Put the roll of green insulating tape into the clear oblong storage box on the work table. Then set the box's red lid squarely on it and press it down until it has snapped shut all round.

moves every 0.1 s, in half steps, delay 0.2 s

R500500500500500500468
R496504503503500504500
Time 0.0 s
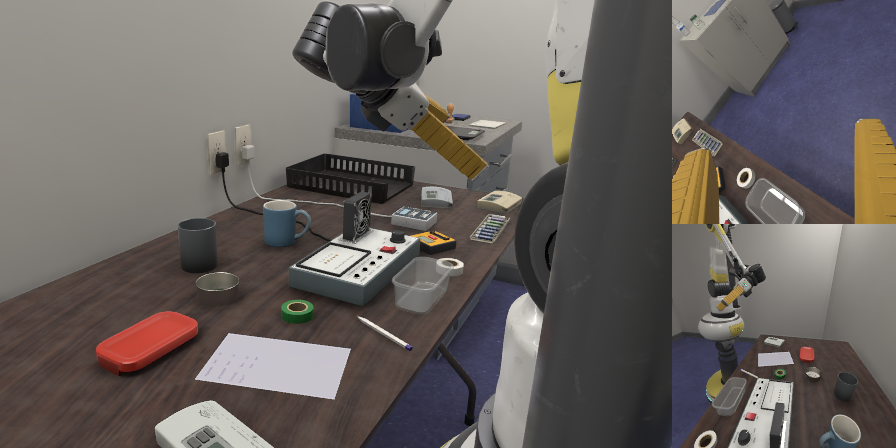C520 R546542456573554541525535410111e540443358

R489512506508498509500
R480522510516496517500
R472530514521494524500
R467536517524494530500
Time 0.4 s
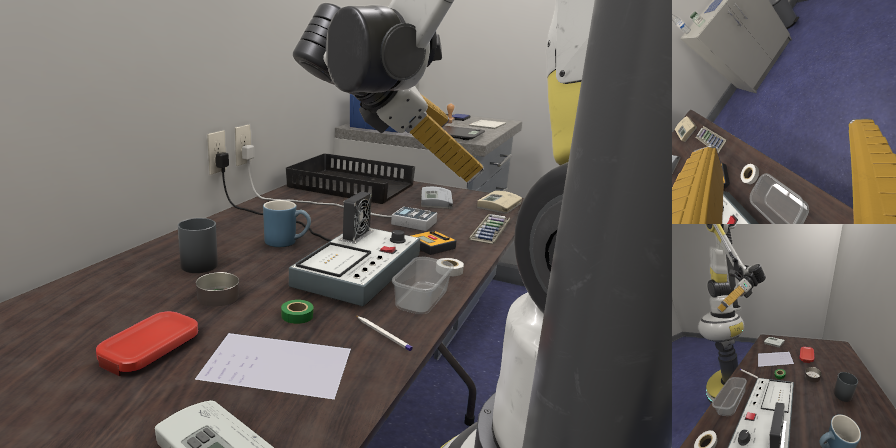C520 R545544457571555543524539411093e540443358

R465538517523494534500
R463540518522496536500
R463540518518496537500
R461542520516496538500
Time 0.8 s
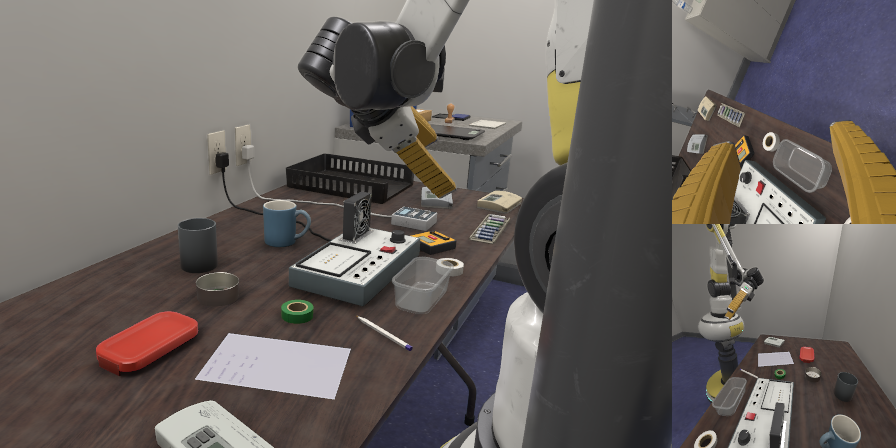C520 R538551460557561555517557420079e540443358

R463542520514498540500
R463540518510498541500
R461542518508498541500
R459544519504500542500
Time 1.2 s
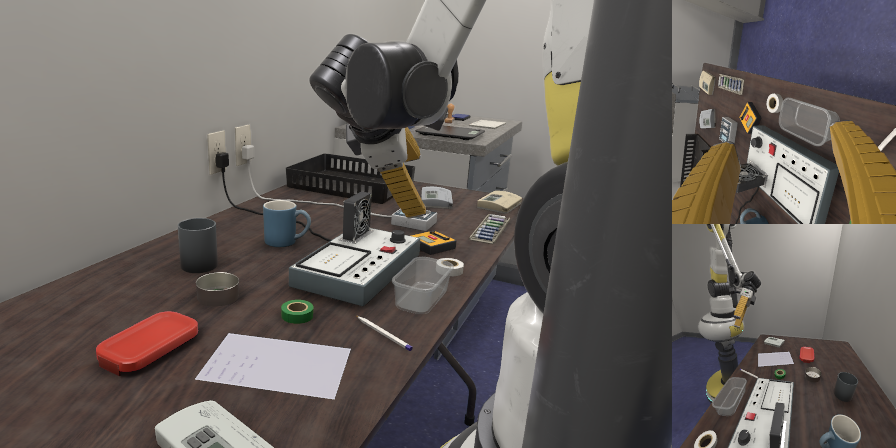C520 R529561464537568564498569428079e539443361

R459544519502500542500
R459544519498500541500
R457546519496502542500
R457546521492504540500
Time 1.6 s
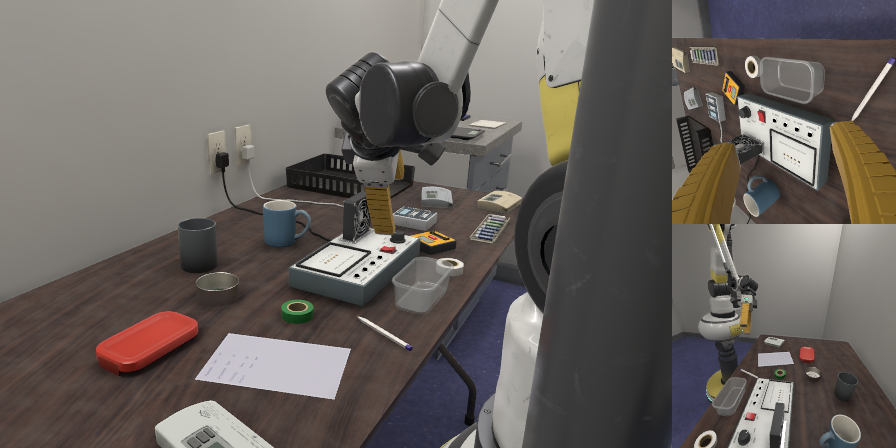C520 R522569468519573566480568430079e538445365

R455548521490504541500
R455550521486504540500
R453552520483506538500
R453552520479508535500
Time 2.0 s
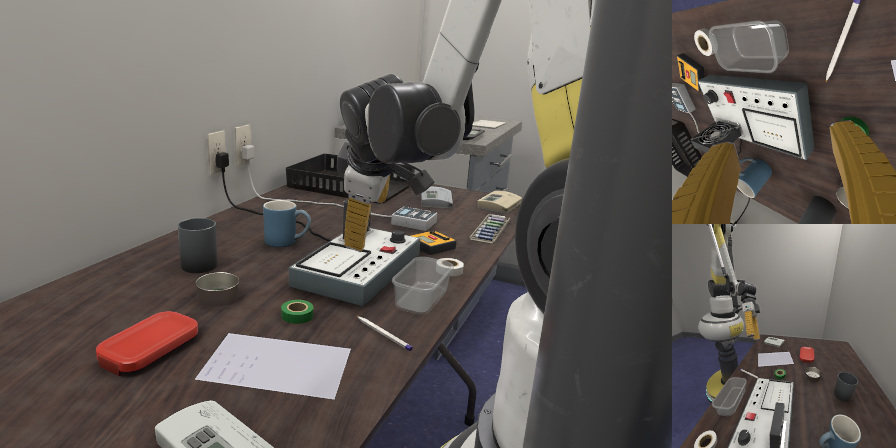C520 R513578472499579562460556428079e536448374

R451556520476508533500
R451560522473510530500
R449564523471510528500
R448570523470512524500
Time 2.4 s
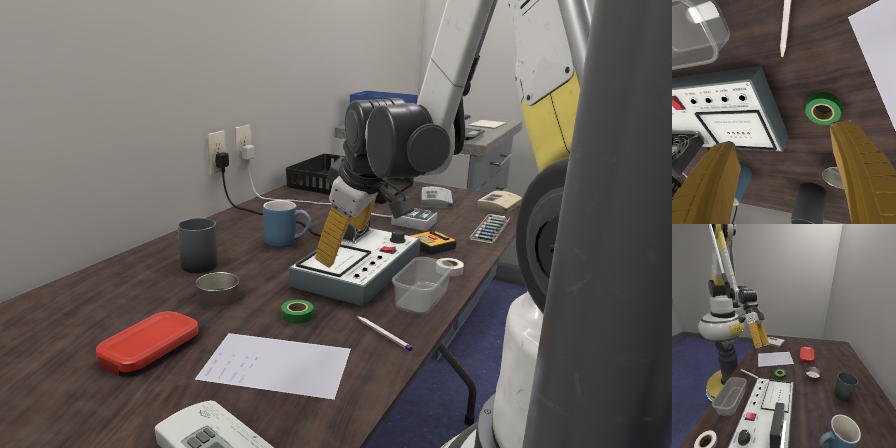C520 R503590476482585550445534424079e534454386

R450576524469514520500
R455574521472512514500
R466562515477508509500
R481540508487504505500
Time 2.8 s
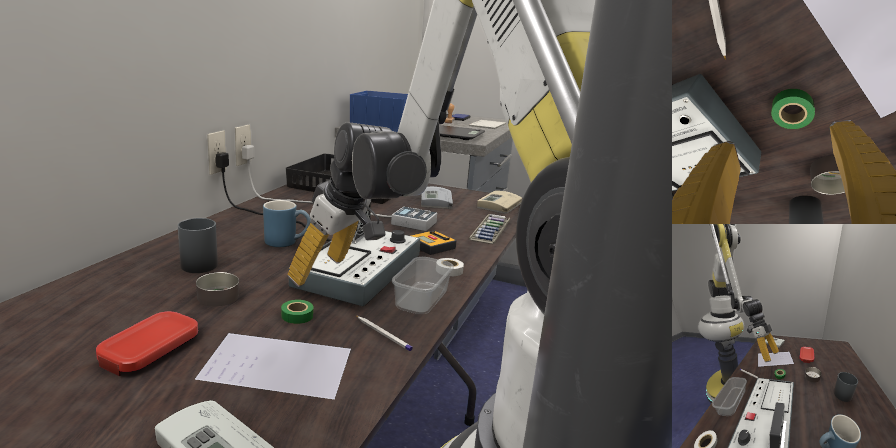C520 R492605481472590534434508425079e530466400

R492516502
hold
R500498500500500500500
hold
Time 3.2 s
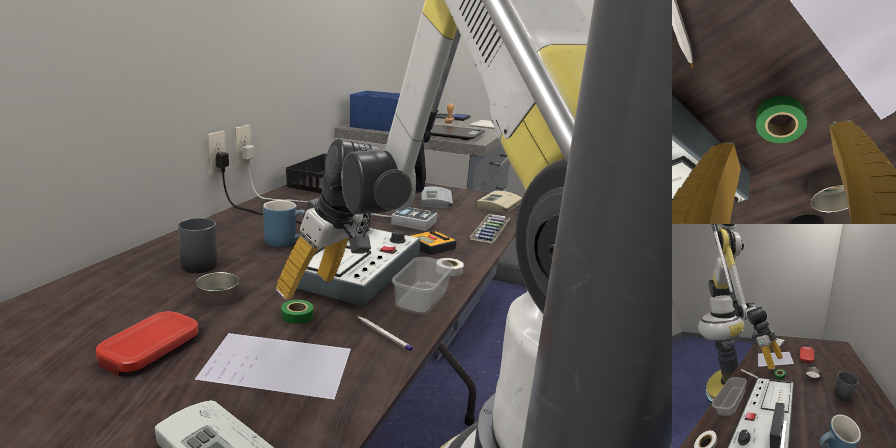C520 R489612483471592528432500427079e527474407

R497510505
R493528507
R487546515
R482560520
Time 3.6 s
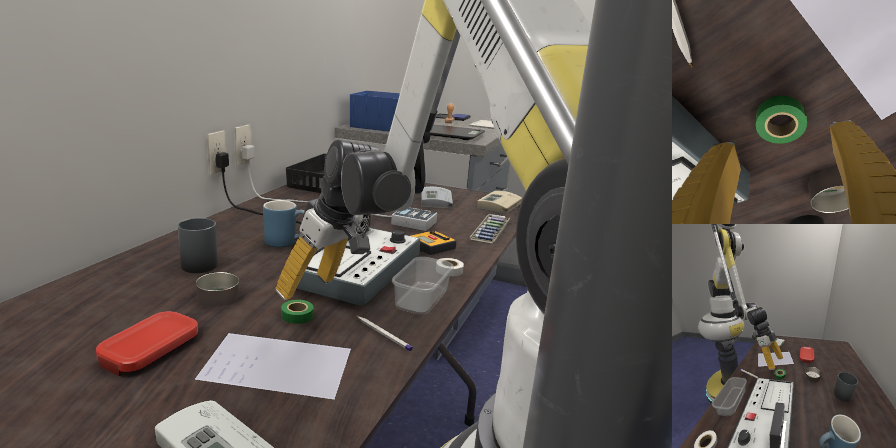C520 R488613483470591528432500427079e527474407

R481558518
R484546513
R491526508
hold
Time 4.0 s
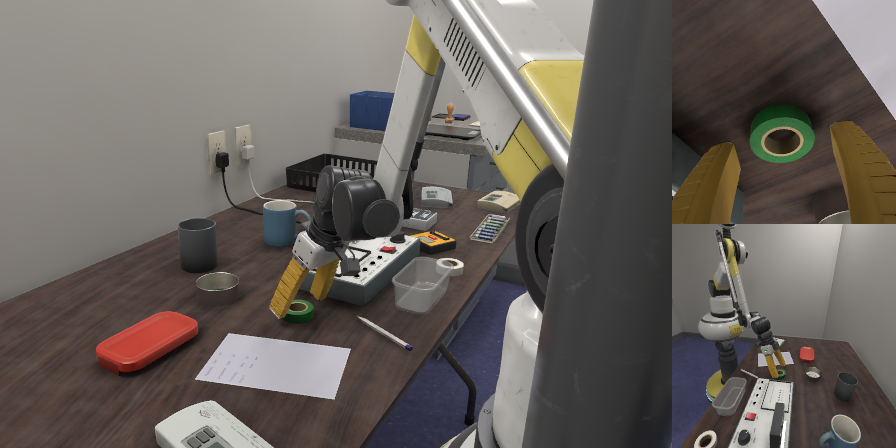C520 R485625487470591528432500427079e523486414

hold
R500500500500500500460
R500500500500500500460
R500500500500500500460
R500500500500500500460
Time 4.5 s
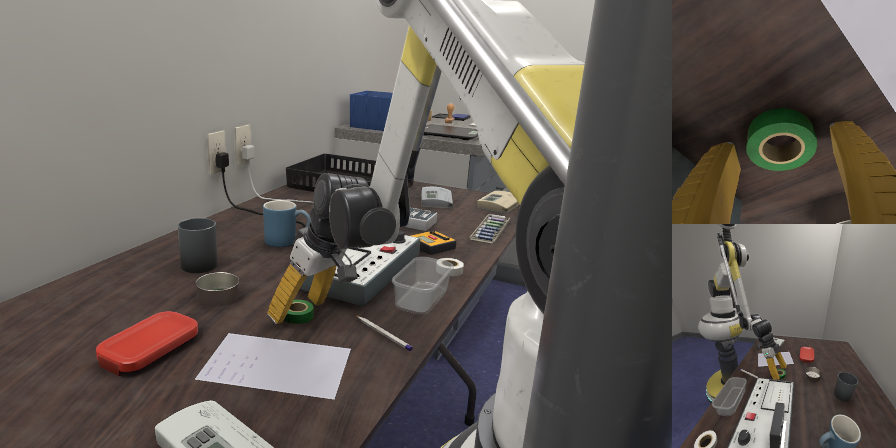C520 R484626487471591528432500427079e523487415

R500500500500500500460
R500502502500500500490
R500502502500500500490
R500502500500500500490
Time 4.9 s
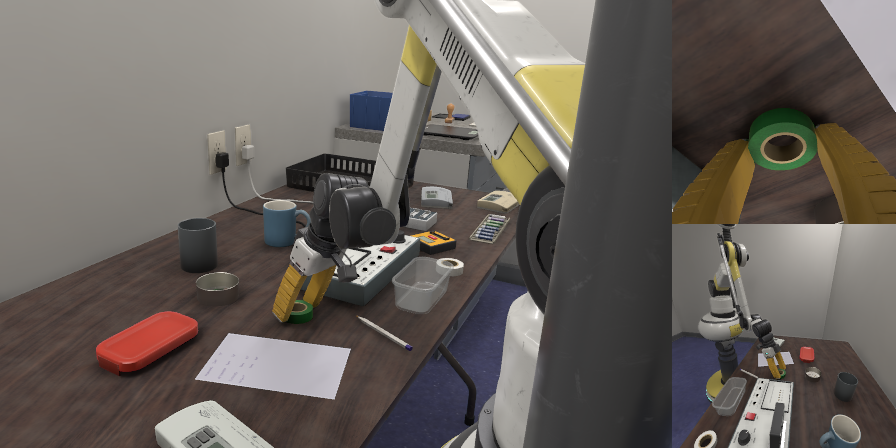C520 R484626487471591528432500427055e523487415

hold
hold
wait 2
R500478500
R500452500
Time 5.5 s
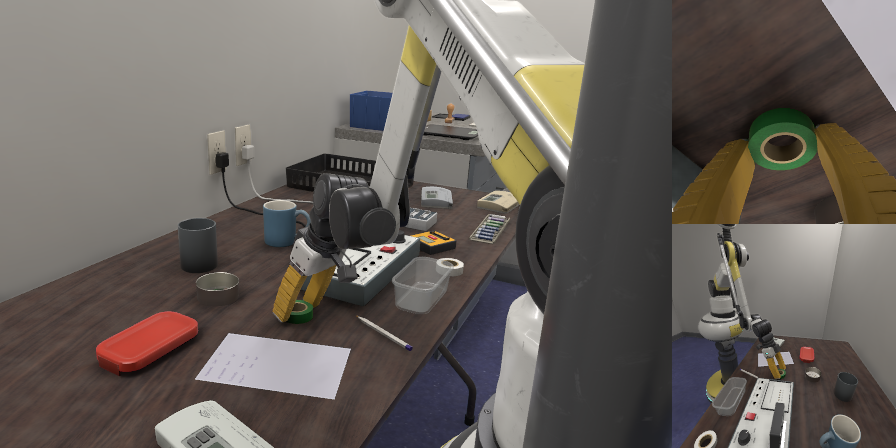C520 R484626487471591528432500427055e523487415

R506420501
R515400505
R539400512500496500500
R566416521500492502500
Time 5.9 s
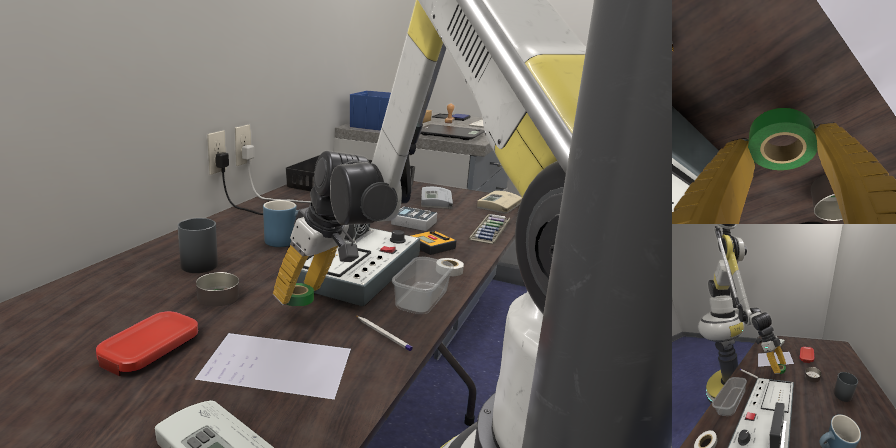C520 R485615487471592527432500427055e525480411

R590450531500488502500
R605478536500486500500
R614496538502486500500
R614502538502488500500
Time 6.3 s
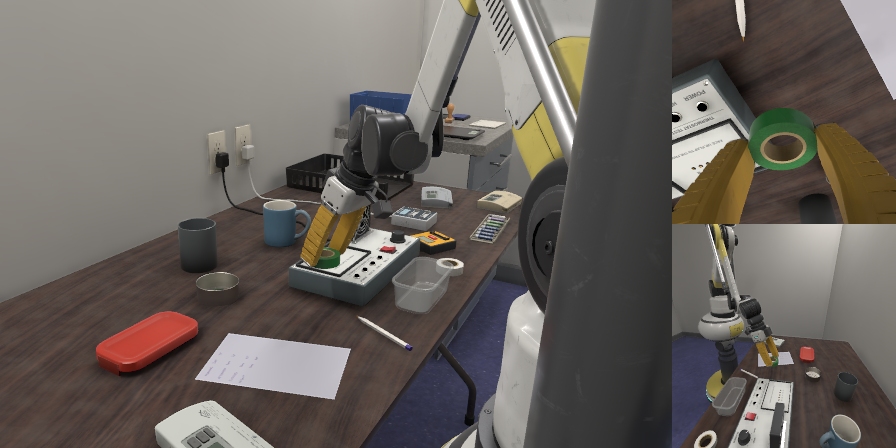C520 R502600493468592525438499422055e537469405

R614504538500488500500
R610504537500486498500
R611506537500486498500
R605504536500488498500
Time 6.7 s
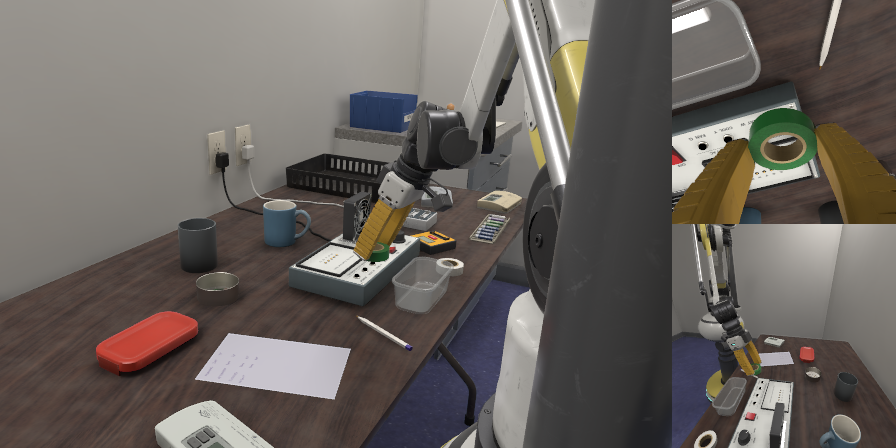C520 R522601500466591522444499417055e546471408

R590504531500490500500
R564504522502492500500
R533502510
R511500502
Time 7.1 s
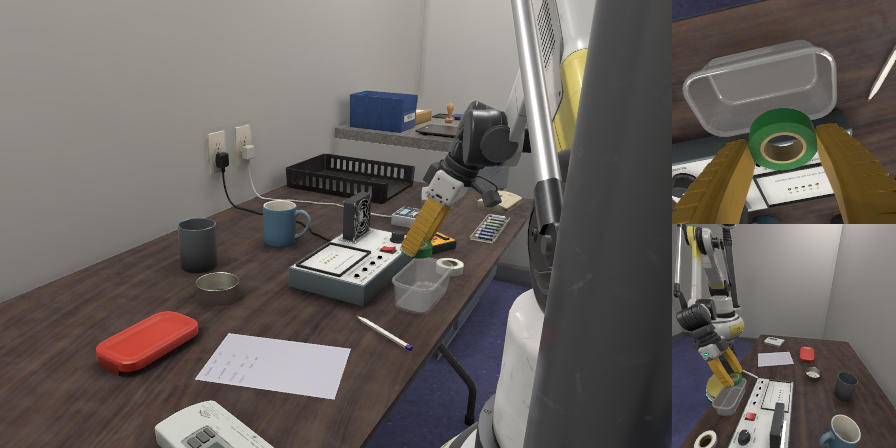C520 R542601507464591519452499412055e557476413

hold
R500500500
R500504500
R500520500
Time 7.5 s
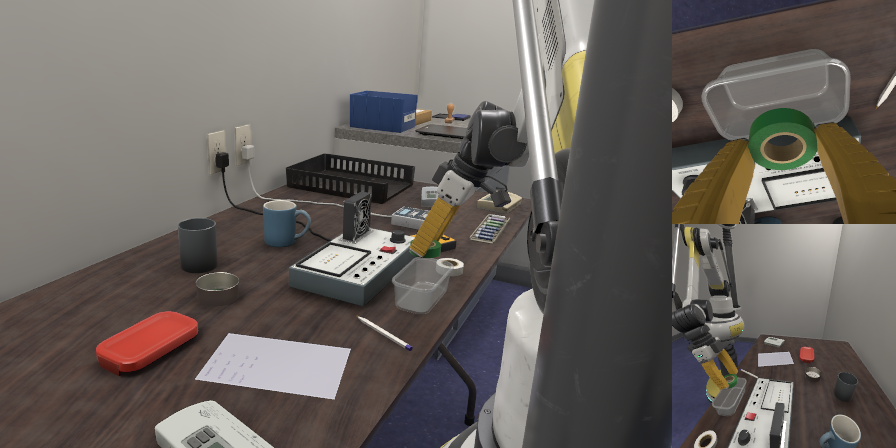C520 R545602507464591519452500412055e559477413

R500540500
R500562502
R500572500
R500574500
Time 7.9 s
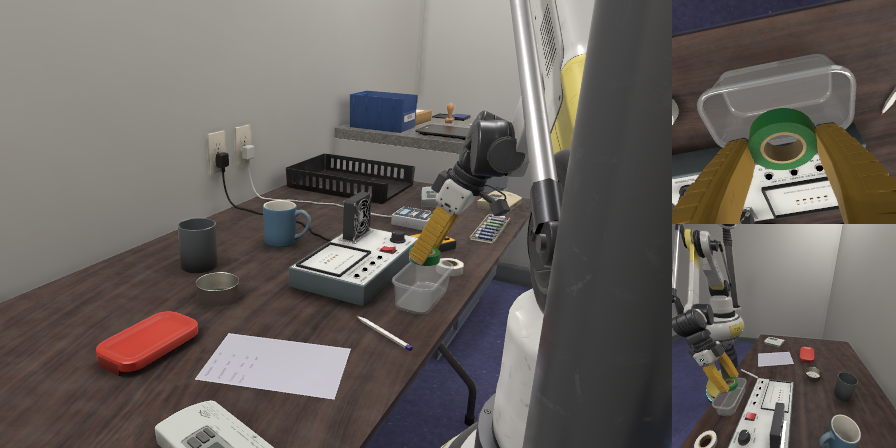C520 R545607507464591520452500412055e559480415

R500570500
R500556500
R500540500
R500518498
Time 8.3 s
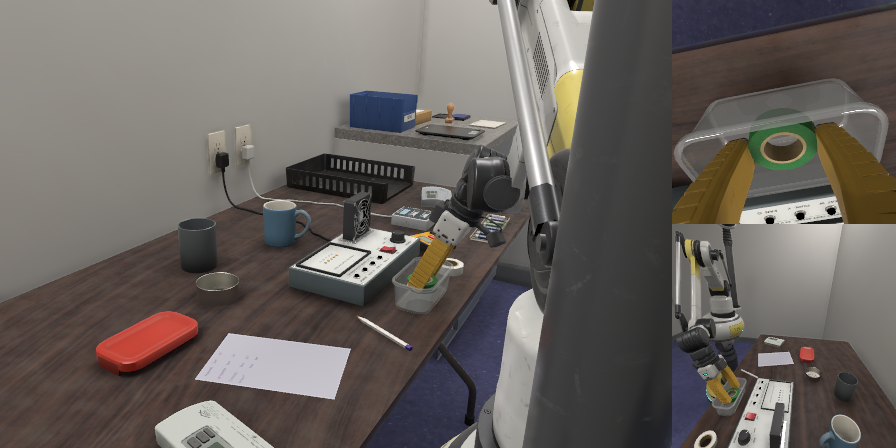C520 R545622508464591520452500412055e560490421

hold
R500500500
hold
R500500500498500500515
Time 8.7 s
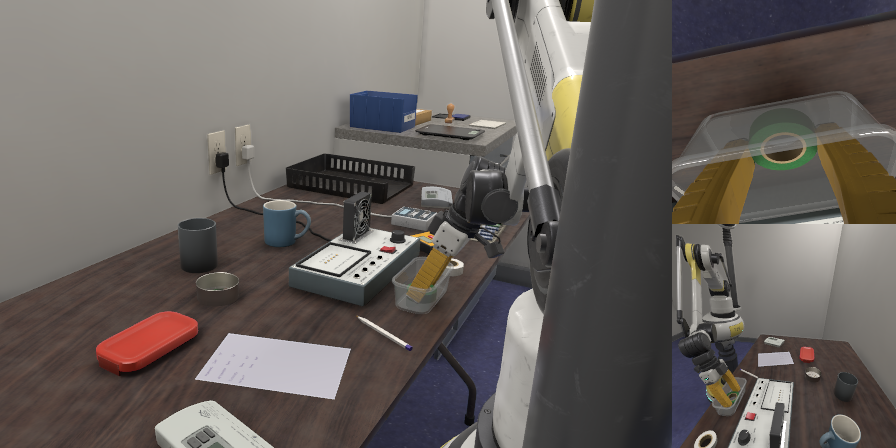C520 R545625507464591520452500412055e560494423

hold
hold
hold
hold
hold
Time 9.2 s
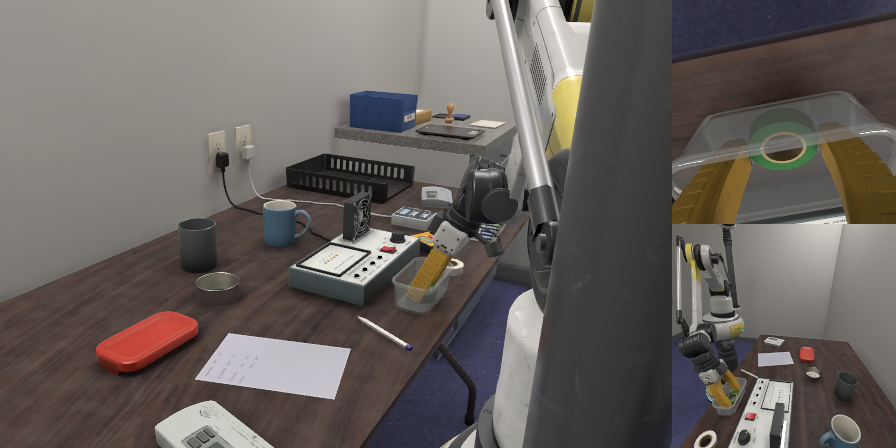C520 R545625507464592519452499412068e560494423

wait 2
R500480500
R500454500
R500424500
R498406498502500500540
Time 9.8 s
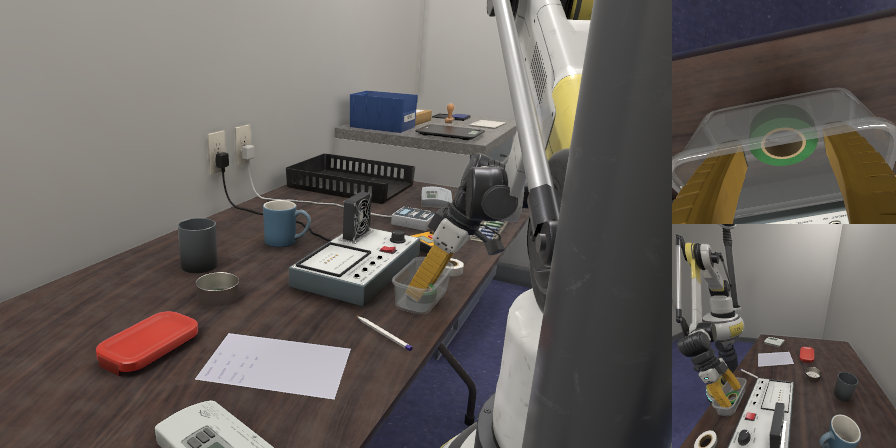C520 R545623508464592519452499412068e560493423

R480402490507494496540
R455412481513488493540
R428446468516480489540
R413478463520474486540
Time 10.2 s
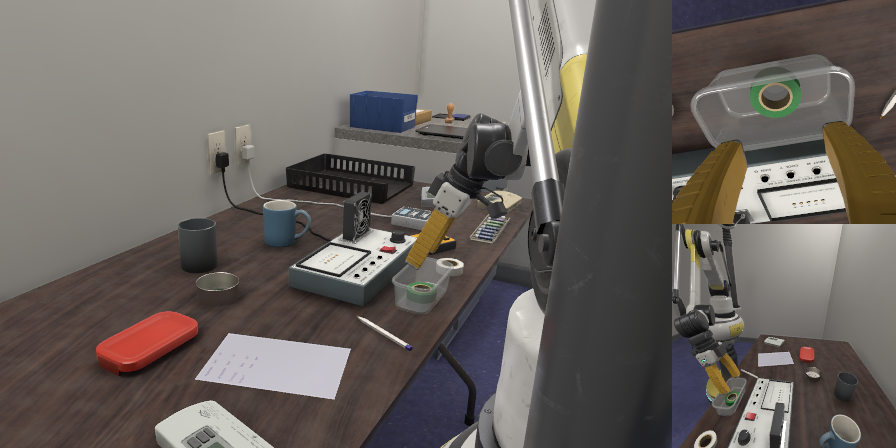C520 R541602505466592521456504410068e556476412

R404496458523472483532
R401498457523472483500
R403498454521472482500
R405500456518472480500
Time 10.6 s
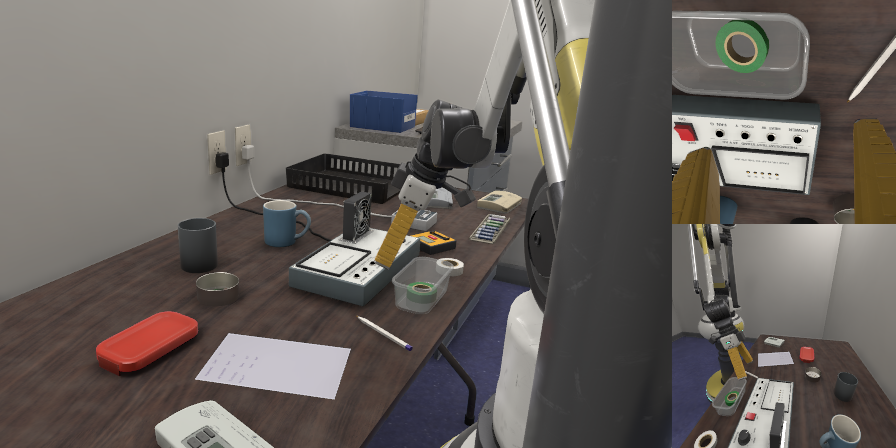C520 R525600498471592528472520406111e549470407

R403500456516472478500
R406500458514472477500
R406500458513472475500
R406500458513472475500
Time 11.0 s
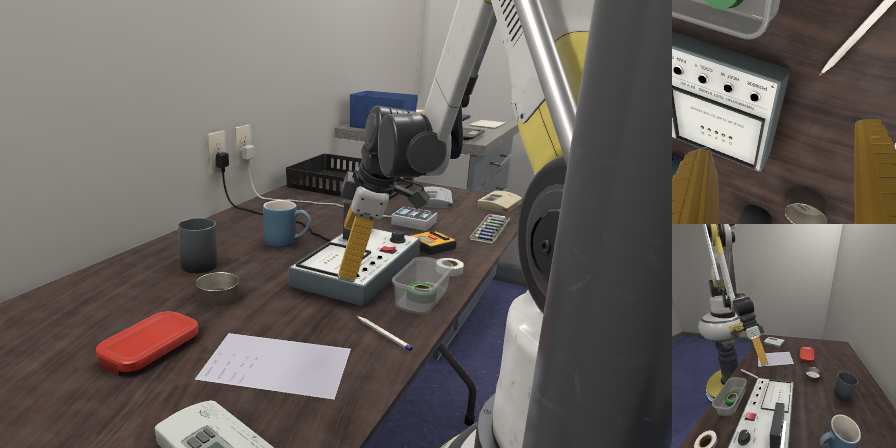C520 R505599489479591535495535406111e537465402

R406500458511474475500
R406500458509474476500
R405500456507474474500
R408502458505472473500
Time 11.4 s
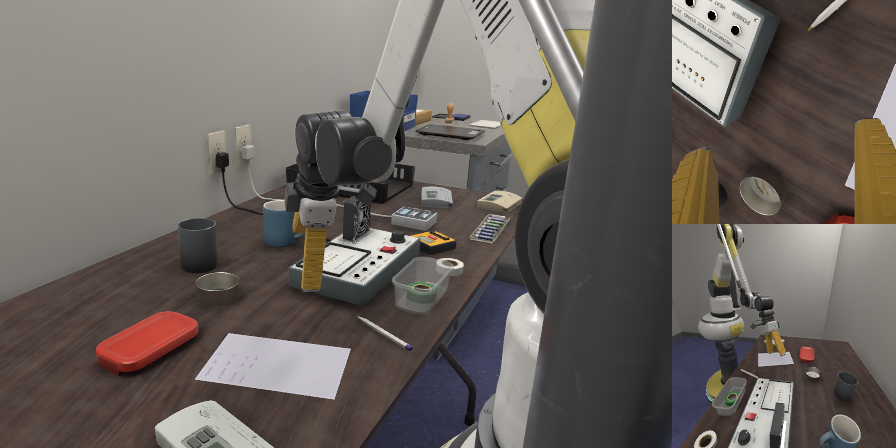C520 R486599481488591540520542411111e525464396

R406502458502472471500
R406500458503474473500
R405500456501474473500
R405500456498472472500
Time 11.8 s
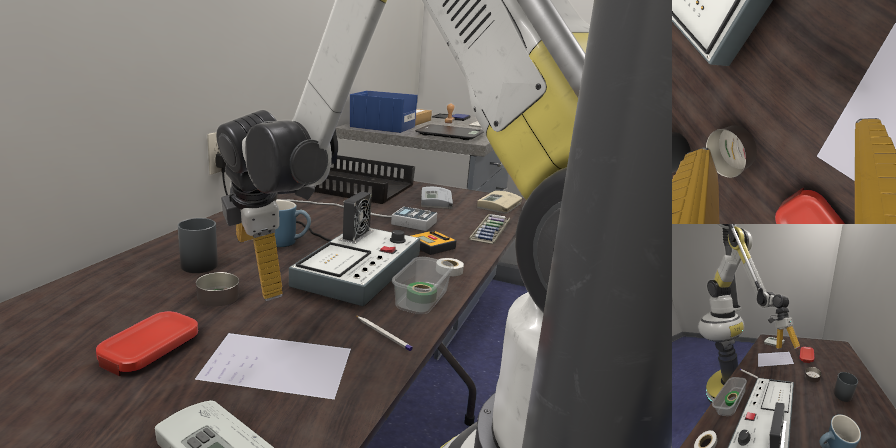C520 R464599471500591542547537420111e509467389

R405502456496472472500
R406504458494474473500
R408510458492474473500
R410518459491474473500
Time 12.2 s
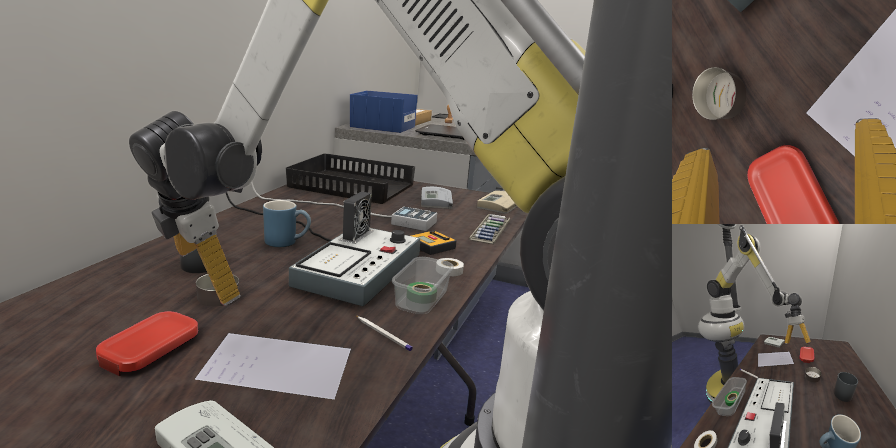C520 R445600462510590541567524430111e497472385

R412532459491474473500
R419542461489474476500
R439548472490480482500
R466544484494488491500
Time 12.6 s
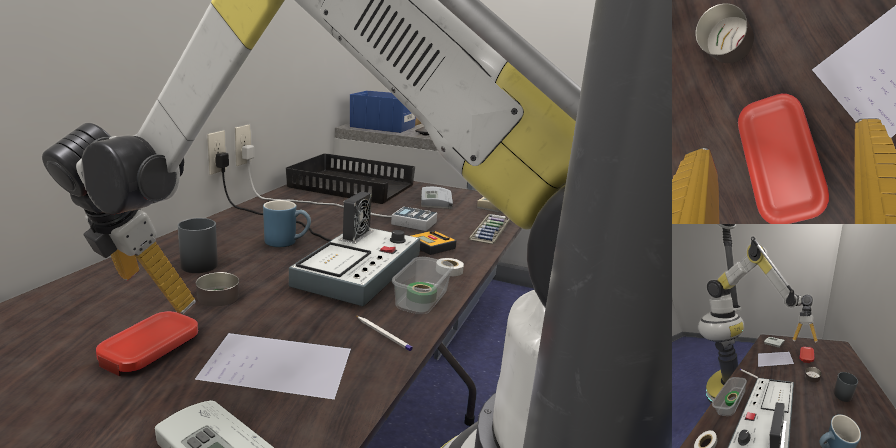C520 R429604454519590539581508441111e488480383

R484526493497494496500
hold
hold
R502500502
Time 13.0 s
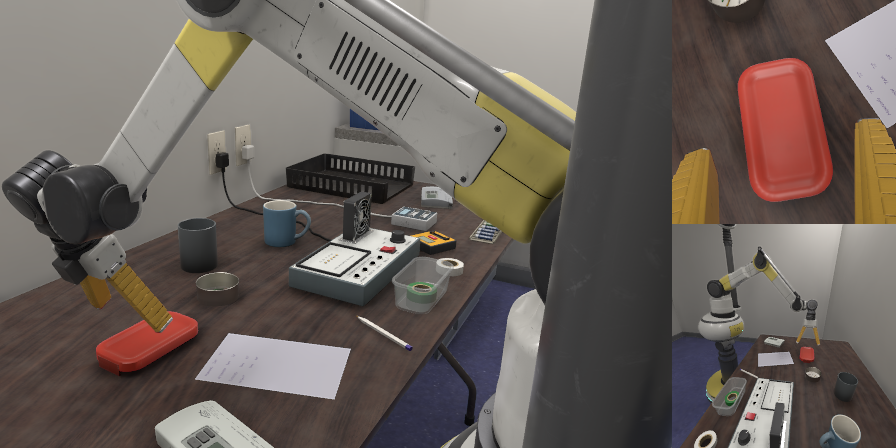C520 R422611451523590537585500448111e480490382

hold
hold
R506516507
R509536516
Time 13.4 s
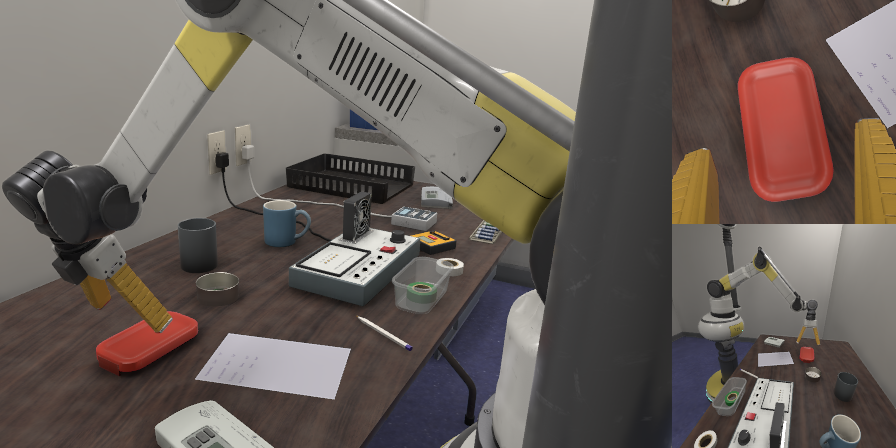C520 R423612451523590537585500448111e480491383

R513556526
R516566527
R515556523
R512540518
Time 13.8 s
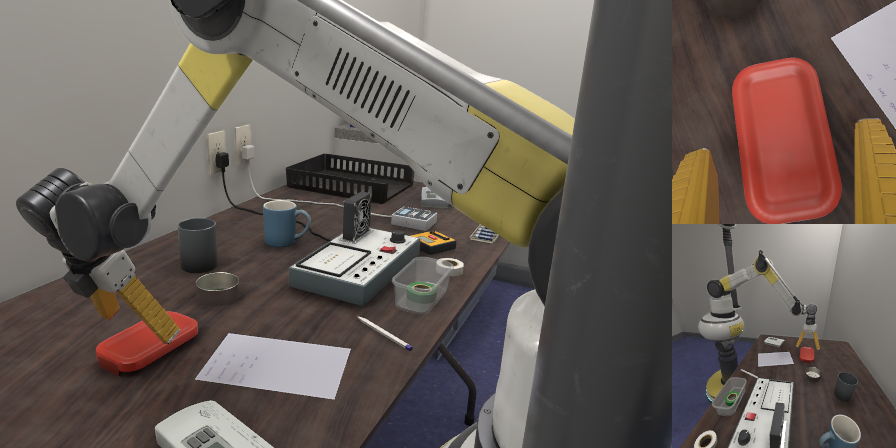C520 R425620455523590537585500448111e479495385

R506520509
hold
hold
R500500498500500500460
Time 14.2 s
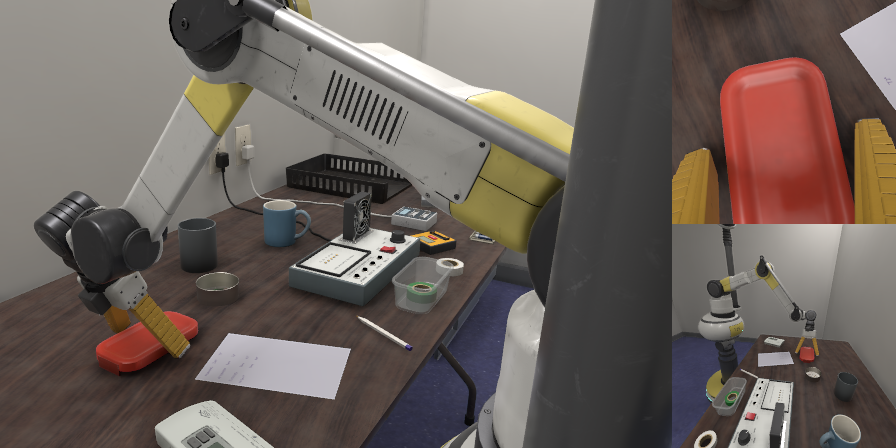C520 R427627458523590537585500448111e478502389

R500500500500500500460
R500500500500500500460
hold
R500500500500500500460
R500500500500500500490
R500500500500500500490
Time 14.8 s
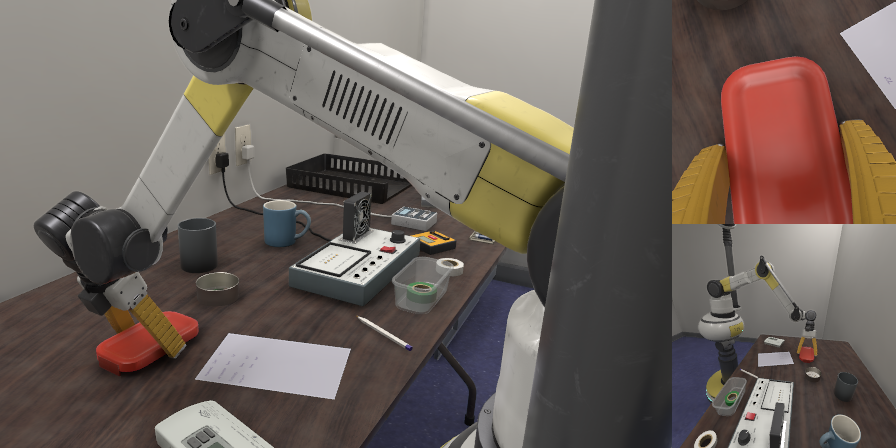C520 R427627458523590537585500448090e478502389

R500498500500500500490
hold
hold
hold
hold
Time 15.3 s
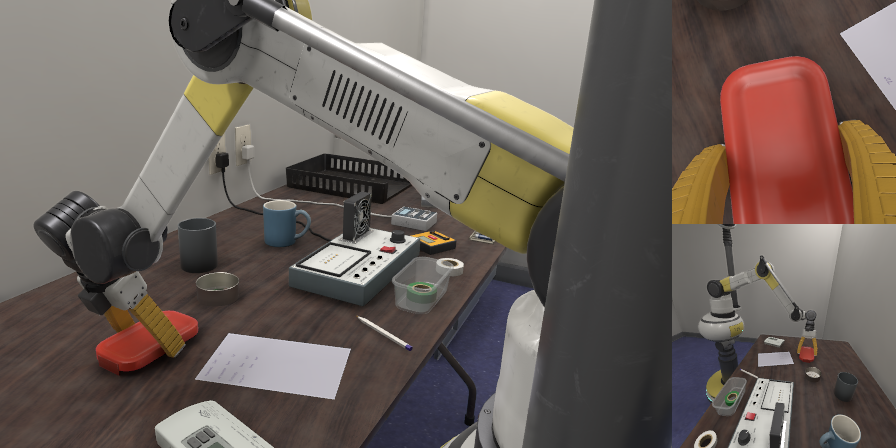C520 R427627458523590537585500448090e478502389

hold
R500480500
R500456500
R504426501
R511406504
R531400512500500502500
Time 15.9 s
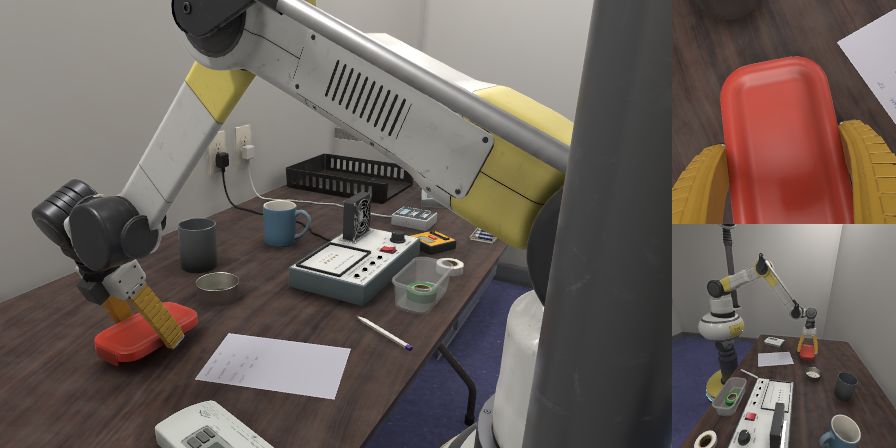C520 R427621458523590537585500448090e479499388

R553412522
R578442533501498504500
R594468540501498504500
R601486543
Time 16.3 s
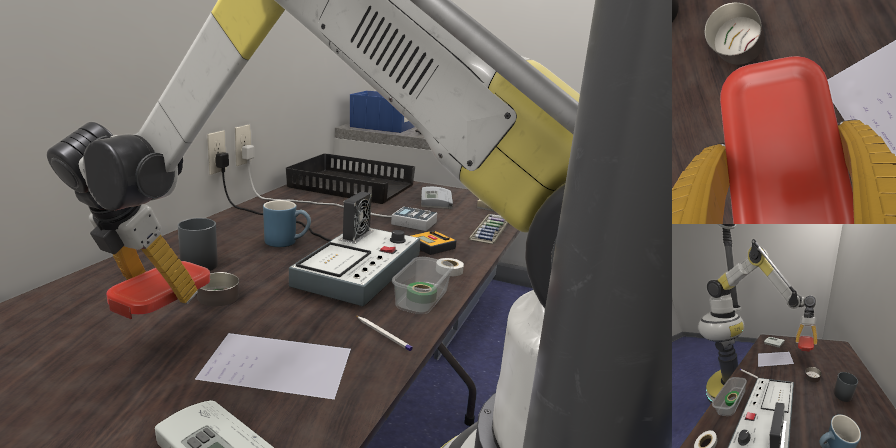C520 R437601462521591537586501448090e490480386

R605496546501500504500
R605500544
R604502542501498504500
R602500542
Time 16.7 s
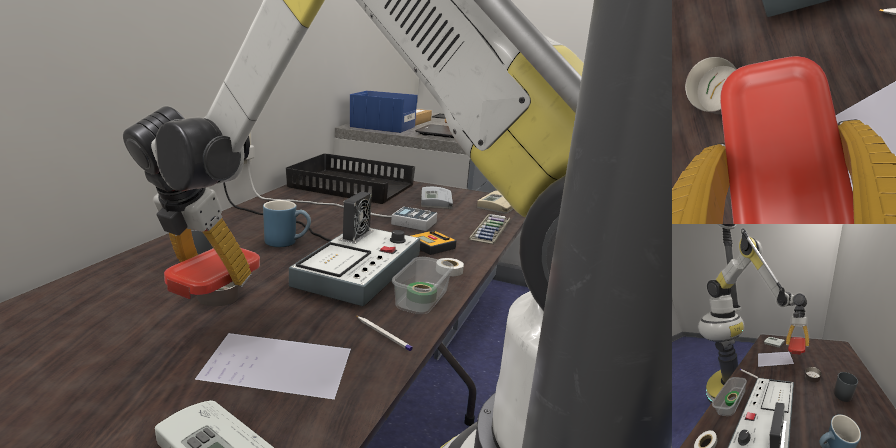C520 R455600470518591537586504449090e499474389

R602500542501500504500
R605500544
R607500544501500504500
R605500544
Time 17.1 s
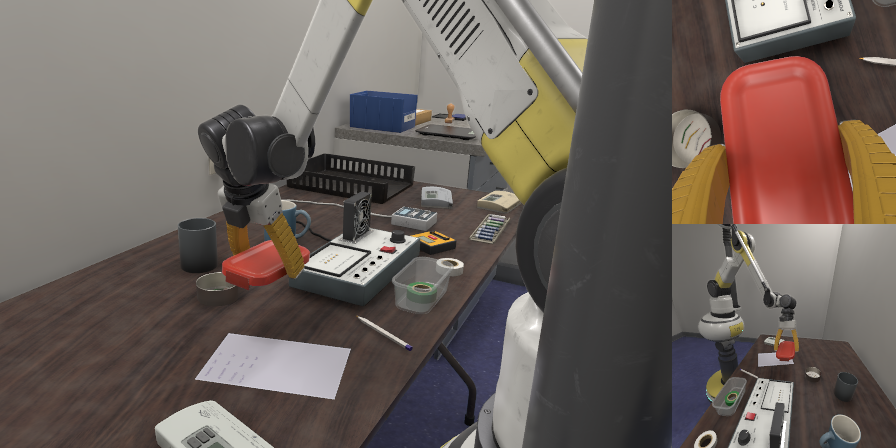C520 R476600479515592537586507450090e509470393

R605502544501498504500
R602502542
R605500544501500504500
R602500542501500504500
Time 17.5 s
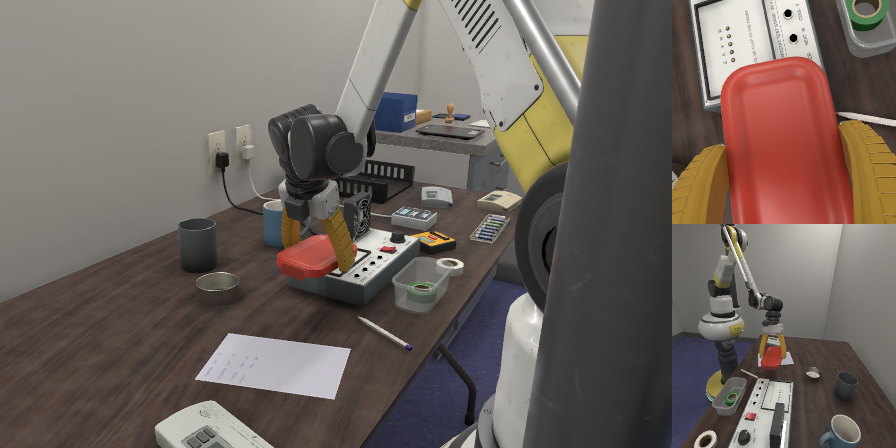C520 R498600488512592538587509451090e520468398

R605500544
R602500542500498502500
R602500542498500502500
R605500544499500504500
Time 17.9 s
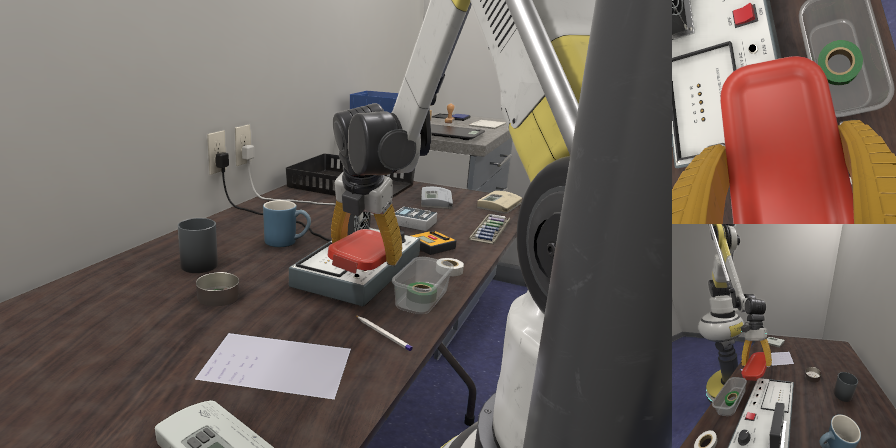C520 R519600497509592538586512451090e531468402

R598500541
R580500533500500502500
R556500523
R529500512
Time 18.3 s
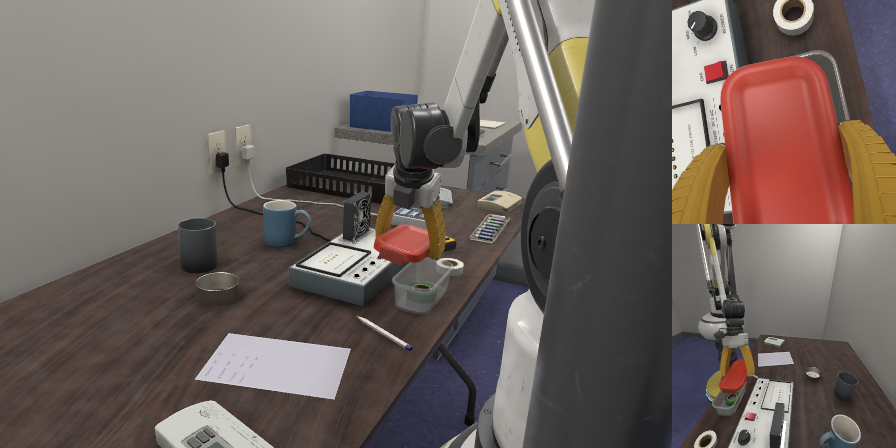C520 R539600505506593537586513451090e542469406

R511500504
hold
hold
R502512502
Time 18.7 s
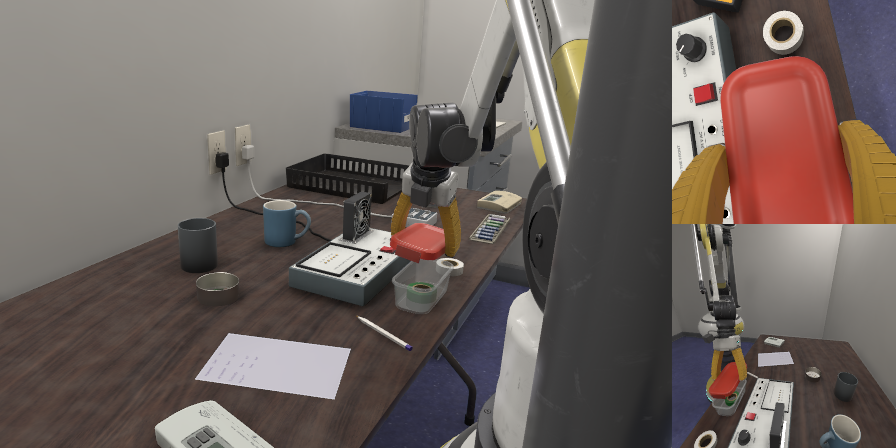C520 R545600507506593537586514451090e546470408

R505526503
R509544506500500502500
R511550506
R509546504
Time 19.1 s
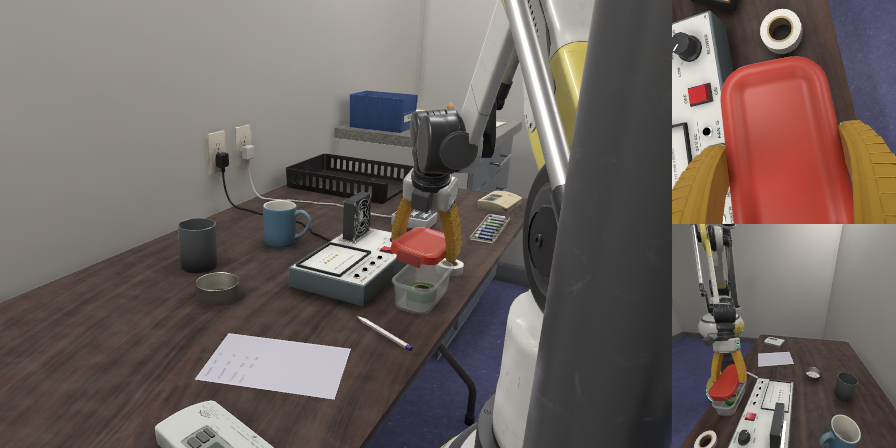C520 R545604508506593537586514451090e546472409

R504536501500500500500
R499520496
R496510493
R496506493505500497500
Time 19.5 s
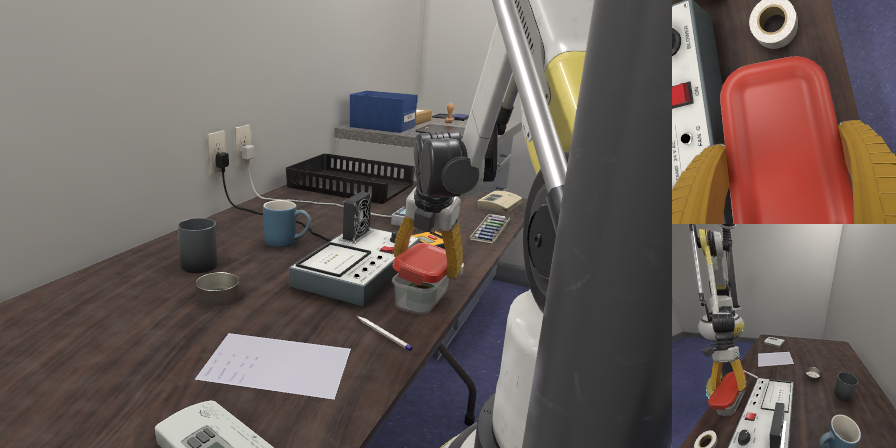C520 R547613509505593537586515451090e547478414

R497506495509500494500
R498506498511500494500
R498506500509500496500
R496504503
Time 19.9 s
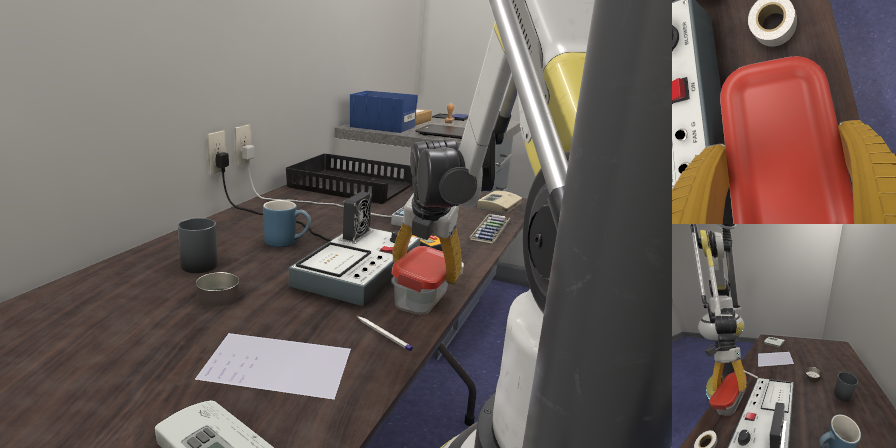C520 R546614507508591541587515452090e546479415

R495504503502500498500
R495506503496500491500
R496508501491500486500
R496510501491500484500
